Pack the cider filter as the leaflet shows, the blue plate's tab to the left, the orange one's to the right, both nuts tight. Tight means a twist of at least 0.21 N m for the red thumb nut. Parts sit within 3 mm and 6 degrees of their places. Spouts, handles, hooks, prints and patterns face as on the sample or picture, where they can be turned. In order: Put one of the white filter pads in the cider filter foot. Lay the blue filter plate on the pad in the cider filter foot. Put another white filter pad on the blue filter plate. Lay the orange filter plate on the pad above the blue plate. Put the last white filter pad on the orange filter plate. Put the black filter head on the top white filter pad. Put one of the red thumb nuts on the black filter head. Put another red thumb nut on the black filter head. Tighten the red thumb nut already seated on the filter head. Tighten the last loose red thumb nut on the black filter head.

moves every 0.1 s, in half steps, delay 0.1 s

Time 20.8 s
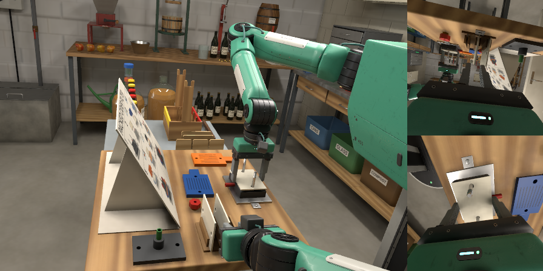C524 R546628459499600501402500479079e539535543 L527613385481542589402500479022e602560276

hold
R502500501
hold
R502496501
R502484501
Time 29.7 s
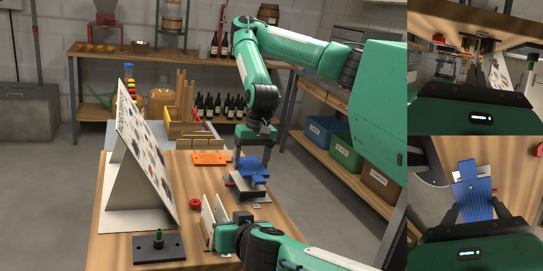C524 R546618459500600500402500480079e541529545 L525618394481542589402501479003e594564281

R502504501
hold
hold
hold
R503508500
R503518500 L502496501
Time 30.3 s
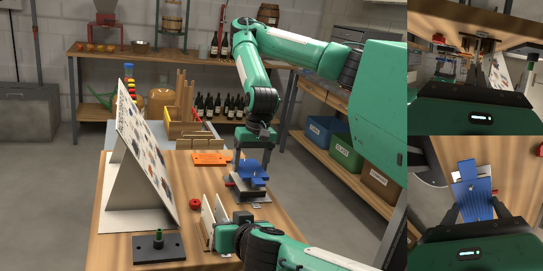C524 R546619459500600500402500480079e541530545 L525618394481542589402501479003e594564281

R502528501e493512490 L502486501
R502532501 L503470502
R502526501 L504448505499500504500
R502518501500498500521 L508436513497500510500
R502508501 L519450539491500528500e486456499
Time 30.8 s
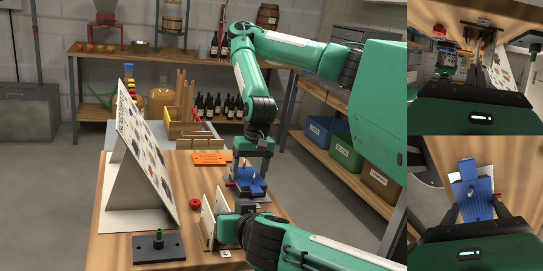C524 R546627459500600501402500480079e539534543 L525611395480542589402499479003e594561280

R502500501500500500500 L528472563487500548500e463446513
R502488501 L534484578486500559500
R502476501 L536488579488500560500
R502452501 L539488579486502562500e391384586
R500424503 L539490579484500565500e399434597
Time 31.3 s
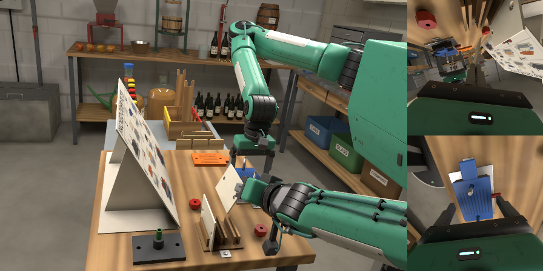C524 R546624459500600501402501479100e540533543 L533604412462536585413454481003e581540287

R497398500 L541492583483498567500e406488600
R494382498 L544490588483500570500e418536591
R492390497 L546488589483500570500e436580577
R494412498500498500500 L546488589485500571500e448608573
R496444499 L544488585486500569500e452598584
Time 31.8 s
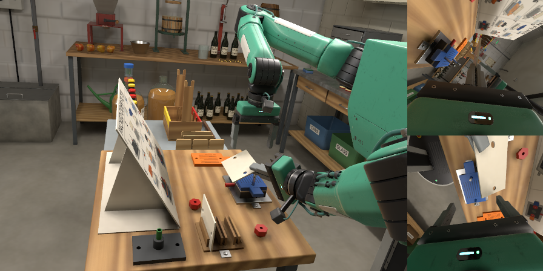C524 R544598459500600500402500479100e545520547 L544602435444519581457410491003e558539312

R498474499500500500500 L542486578488502563500e468590581
L534488562489502549500e480566565
R501498498 L524492538492500531500e487538548
L512494517498500516500
hold
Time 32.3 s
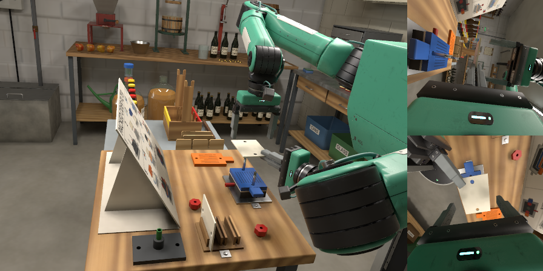C524 R543593459500600500402500479100e547516548 L553599450439501579498400500003e550559331

hold
hold
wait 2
R504498498 L502498497
hold
hold
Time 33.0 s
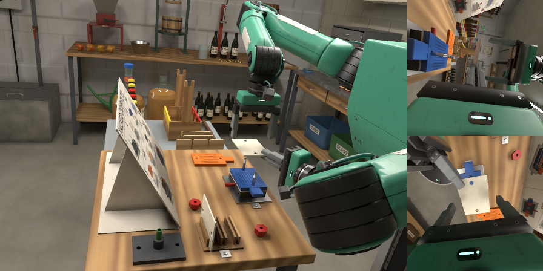C524 R544593459500600500402500479100e547516549 L553599450440500580500400500003e550560331

hold
R501504498
R501512498
R503524500499500502500
R503532500
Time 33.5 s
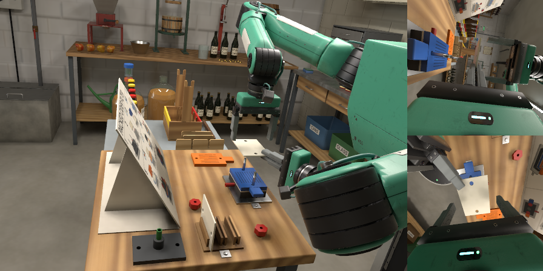C524 R543595459500600500402500479100e547517548 L553599450440500580500400500003e550559331

R504532501
R504526501500502500500e494512498
R503516500e497502498
hold
R501498498499500502500
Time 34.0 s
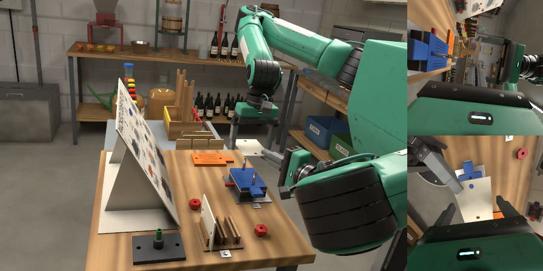C524 R544601459500600499402500479100e545520548 L553599450440500580500400500003e550559331

hold
R503500500500500500475
hold
hold
hold
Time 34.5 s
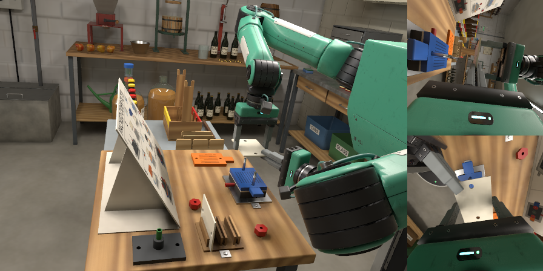C524 R544602459500600499402499479079e545520548 L552599450439500580500400500003e550559331

hold
hold
L504498498500500500519
hold
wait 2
L505498494e506504489
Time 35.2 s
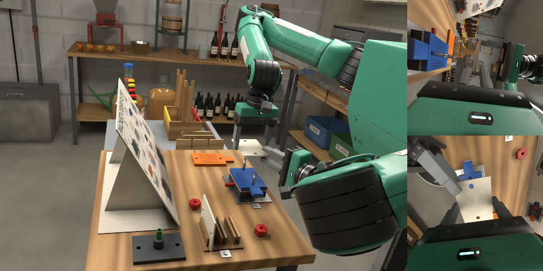C524 R544602459500600499402499479079e545520548 L553599450439500580499400500022e550560331

R504500498 L514498485e518524469
R505506496 L523500465500500497500e530528445
R507516498 L533500442501500496500e548530419
R511526498 L516502422505500479500e564508393
R514538498503500500500 L479504407511500456500
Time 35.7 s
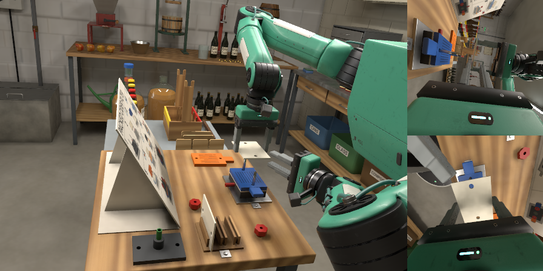C524 R544604459500600499402499479079e545521548 L557599441439502580496400500022e556565321

R511540498 L447504396515500436500
R506532499 L431502392518500426500
R504522501 L427504391518498421500e603420395
R503512500 L427504394517498423500e597440420
R502506501 L429508395518500421500e593472435
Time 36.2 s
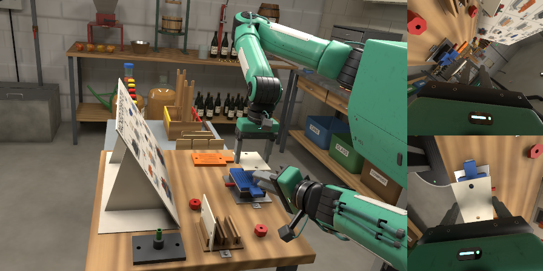C524 R546612459500600500402500479079e542526546 L542601415448526581440421487022e579550289

L432516397518500421500
L437528404517500423500e559546471
L440542406517500423500e540572487
L451542419514500434500e521570498
L464534441513500450500e502552507
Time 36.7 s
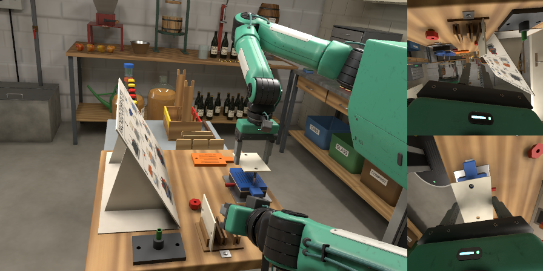C524 R546613459500600500402500479079e542526545 L523609389472542587404480479022e598554277

L479520467507502470500e493532510
L496508489502502487500e494512505
L503500500e495504504
hold
hold
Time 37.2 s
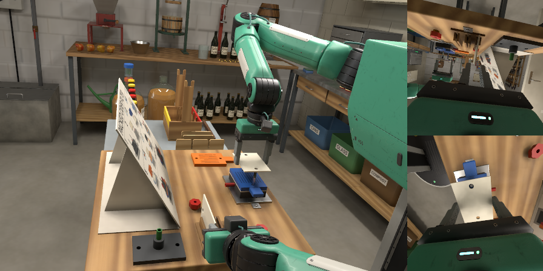C524 R546613459500600500402500479079e542526545 L519613382481542589402500479022e598561278

hold
hold
L502498504
hold
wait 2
R500504503
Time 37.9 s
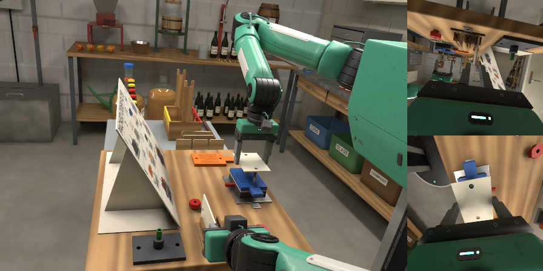C524 R546613459500600500402500479079e542526545 L519613383481543589402500479022e598561278

R502512504
R503520502
R503524502
R502522501 L502498501
R502520501
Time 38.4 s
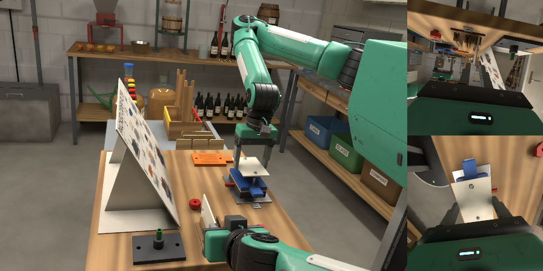C524 R546618459500600500402500479079e541529545 L519613383481543589402500479022e598561278

R502514501
hold
hold
R502500501
hold
hold
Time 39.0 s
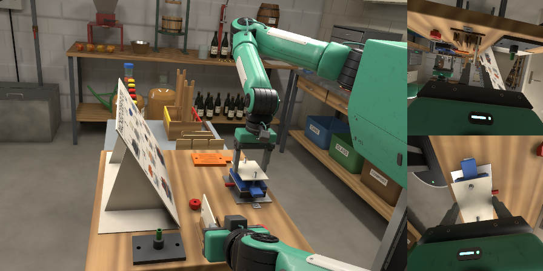C524 R546620459500600500402500479079e541531545 L519613383481543589402500479022e598561278

R502504501
R502512501
R502518501
R502520501
R502514501
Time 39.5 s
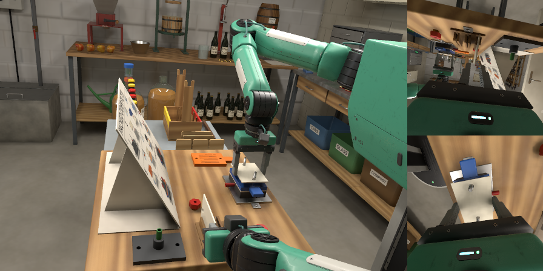C524 R546623459500600500402500479079e540532544 L519613383481543589402500479022e598561278

R502506501500500500521
hold
hold
hold
R503496500
R503484500e500484497
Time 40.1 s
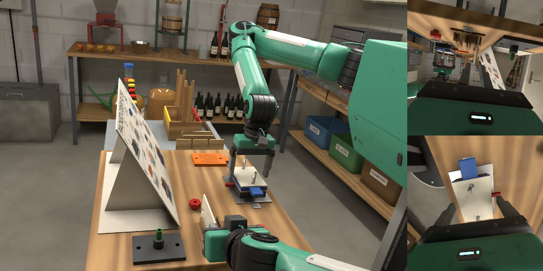C524 R546625459500600500402500479100e540534544 L519613383481543589402500479022e598561278

R502468501
R499442504500504500500
R493424512500512500500
R479426535500534500500
R464440558500560500500
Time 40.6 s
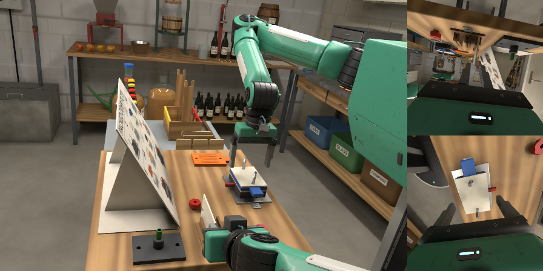C524 R545614460500600500401500483100e543527547 L519613383481542589402500479022e598561279

R450470577500580500500e562496574
R444500583500588500500e556510562
R441530583500592500500e550524554
R443548580500592500500e541532545
R445558581500594500500e535534536
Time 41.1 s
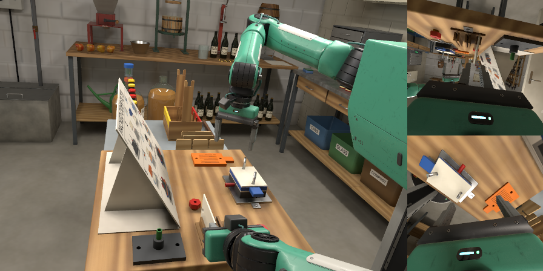C524 R533609479500600500413500550100e558527564 L519613383481543589402500479022e598561278

R446558580500590503500e528530526
R452556571502580501500e520526520
R459550559500568500500e512522511
R473542537499544502500
R487534518500522503500
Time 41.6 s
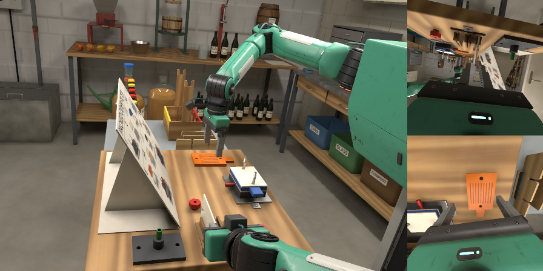C524 R519624498501600500472501596100e566535571 L519613383481543589402500479022e598561278

R499522504
R500514500
hold
R503500500500500500500
hold
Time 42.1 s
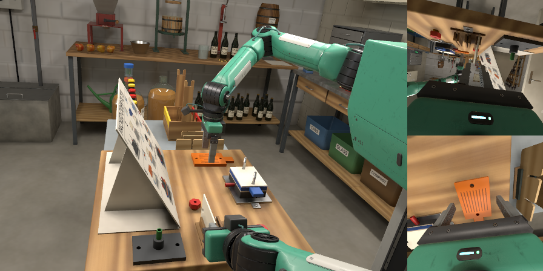C524 R517630501500600500482500598100e565537571 L519613383481543589402500479022e598561278

R503498500
hold
hold
R503502500 L500502507
R503508500 L498506516
R504518501501500498500 L496516529500498500500
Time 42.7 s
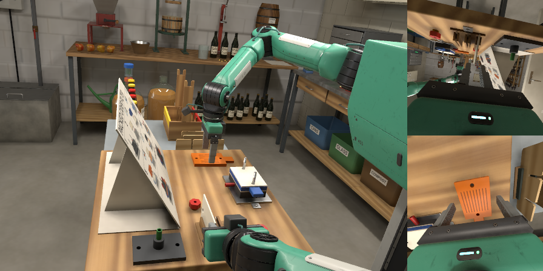C524 R518631501500600500482500598100e565537571 L519613384481543589402500479022e598561279

R504524501 L493522537
R506522499 L493522537e477532521
R506514499500500500460 L495516531
R504504501500500500460 L499508519500498500500
R504500501500500500460 L501502508
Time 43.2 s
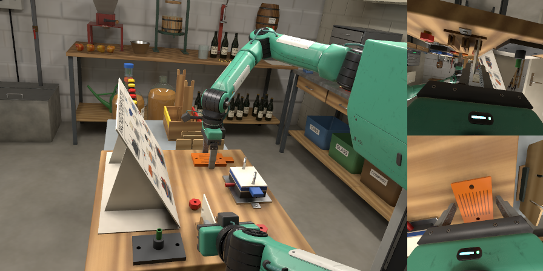C524 R518636501501600500482500598086e564539570 L517618392481542588402500478022e593567283

R502498501500500500460
R503498500500500500490
R501498498500502500490
R503498500500502500490 L503498500502500501478
R502498501500500500500
L503498500500500500500
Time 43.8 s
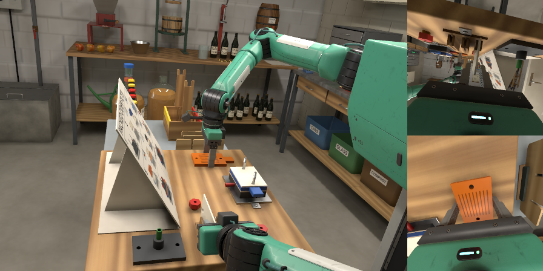C524 R519636501501600500483500599079e564539570 L517618393480542588403500478021e592567283

hold
hold
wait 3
R502498497 L501498498
hold
hold
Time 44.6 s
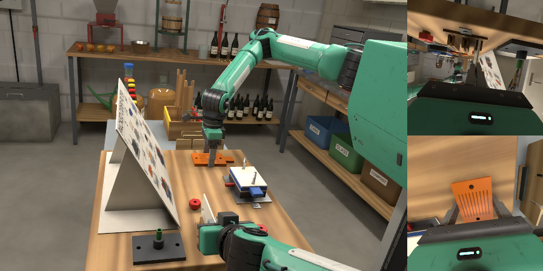C524 R519636501501600500483500598079e564539570 L517618393480542588403500478003e592567283

hold
R503486500
R503474500
R505454496500496500500
R511438488500486500500
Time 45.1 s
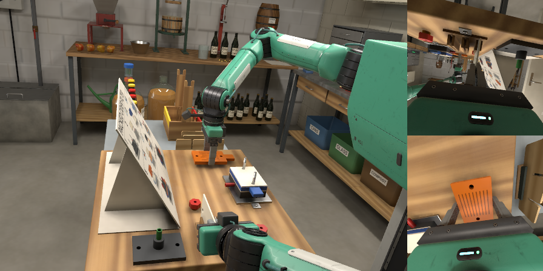C524 R519633501501600500482500598079e564538571 L517618392480542588402500478003e592567283

R526432465500460500500e495472494
R541430441500432500500e480466480
R552434427500416500500e472466474
R556434422500410500500
R558438418500408500500
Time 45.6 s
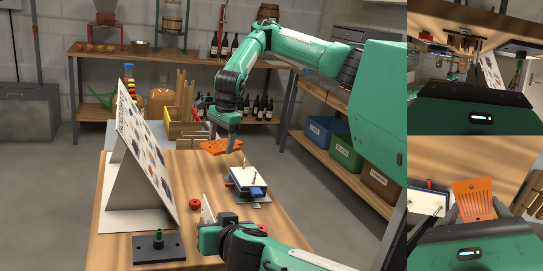C524 R527615488500600500436500577079e563531569 L517618392480542588403500478003e592567283

R558446418500408500500
R557464420500412500500e448470442
R556482422500414500500e444474434
R554506428500422497500e444486431
R548522436498432499500
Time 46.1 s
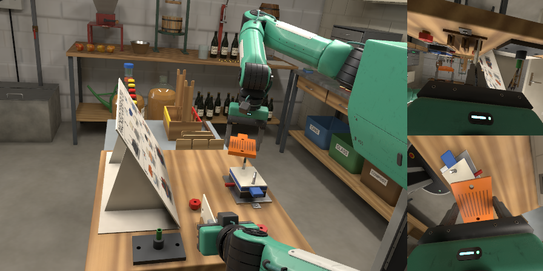C524 R541606467499600501400499506079e551524556 L517618392480542588403500478003e592567283

R531526458500456500500
R514522481500480500500
R505514496
R502508501
R500502503
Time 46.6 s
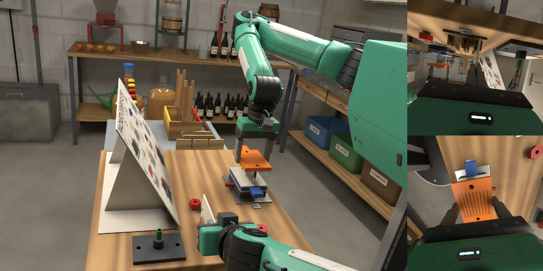C524 R546612459500600501402500478079e542525545 L517618392480542588402500478003e592567283

hold
hold
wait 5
R502504501
R502510501
R503518502499500502500
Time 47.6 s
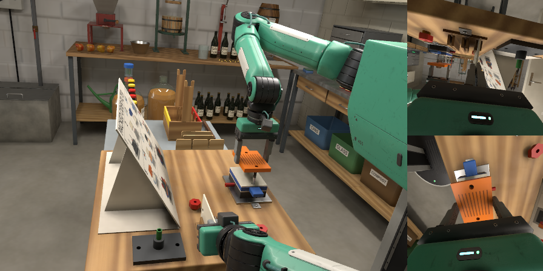C524 R546613459500600501402500479079e542526545 L517618392480542588403500478003e592567283

R503524502
R502524501
R500520500
R503514500
R503506500
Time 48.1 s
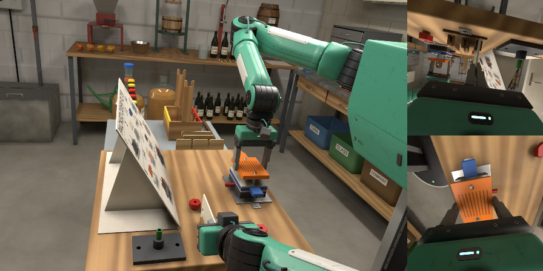C524 R546619459500600500402500479079e541529545 L517618392480542588403500478003e592567283

hold
hold
R502506501
R502512501
R502518501 L502490501
R502518501 L502478501
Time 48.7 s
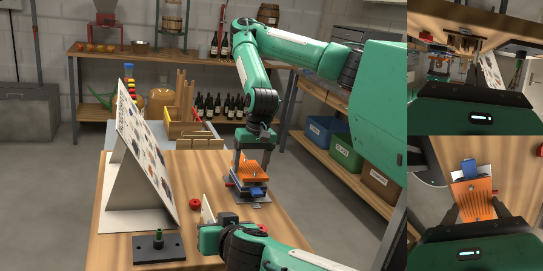C524 R546621459499600500402500479079e541531545 L517618392480542588403500478003e592567283

R503514500 L505462504499500504500
R503506500500500500521 L510452513497500510500
L525458541493500530500
L535474563487500548500
R502492501 L537486565487500548500
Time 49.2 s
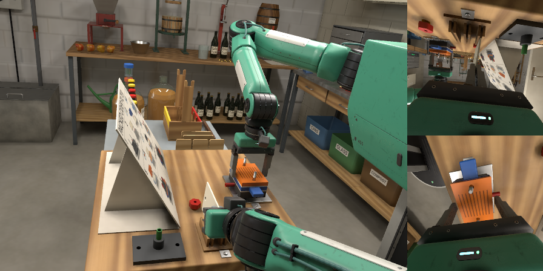C524 R546624459500600501402500479100e540533544 L519610396476542587403490478003e592562282

R502484501e502488501 L531488555490500540500
R502482501e502482504 L529490549492502534500
R502478501 L529490549491502536500
R502452501 L538488563489502549500e406392580
R500422503 L546488579485500561500e413452587
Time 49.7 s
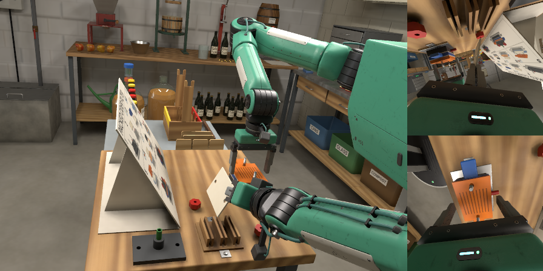C524 R546620459500600501402500479100e541530544 L528607411461536585414453481003e578539290

R497400500 L554488588483498567500e422512582
R494394498498498499500 L558486590483500570500e432556579
R491410498 L558482590482500571500e440582578
R491434498 L558482593485500571500e446598582
R494464498 L554482588486502566500e454588588
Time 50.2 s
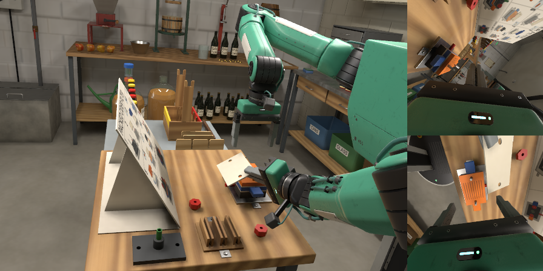C524 R545597459500600500402500478100e546518549 L541603433444520580455411490003e558542312

R500486500 L550482580488502560500e472592579
R503496500 L537486557489500544500e484568555
L525492531494500525500
L512494511498500513500
L506498502
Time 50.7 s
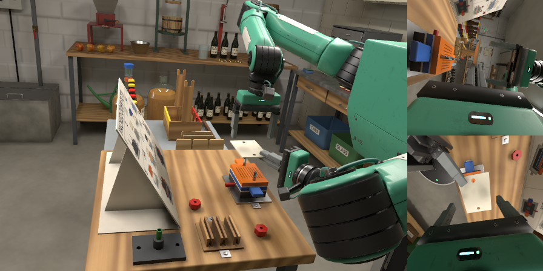C524 R544593459500600500402500478100e548516549 L552600450439501579498400500003e551561330

hold
hold
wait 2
R502498497
hold
R502498497 L501498498
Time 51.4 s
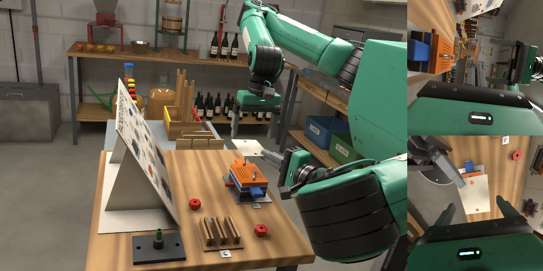C524 R544593459500600500402500478100e547516549 L552600450439500579500400500003e551562331

hold
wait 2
R503504500
R503512500499502502500
R503524500
R503532500499500502500
